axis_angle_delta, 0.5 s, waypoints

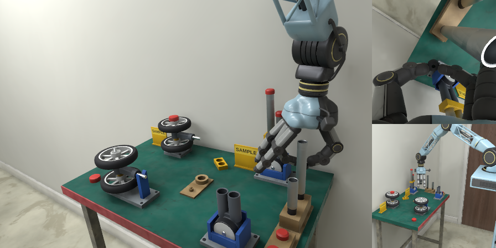R 777 -253 84, -4 7 -100, -50 86 8, 17, tips 0 -22 158, 30 109 170, 0 18 161, -30 99 174. Camera 163 -387 420, 74 58 -33, 59 -80 -11

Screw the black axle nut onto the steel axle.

position: -3.0 6.1 7.5; rotation: 0.01 0.04 1.00 12.9; gripper: 0.2; thumb: 0.0 0.9 -0.4; index: 0.0 -0.2 0.1; middle: 0.0 -1.5 -0.8; ring: 0.0 -0.4 0.2
